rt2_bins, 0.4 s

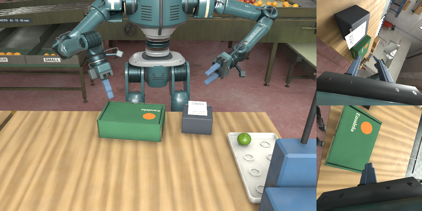R 525 -223 179, 25 28 -93, 87 35 34, 0. L 395 177 180, 53 -79 -31, 40 -9 91, 46. Base. Camera 1518 -134 692, -87 8 -49, 9 100 1

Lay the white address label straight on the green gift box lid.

0 128 128 128 128 128 128 255 126 118 97 128 128 128 148 128 128 128
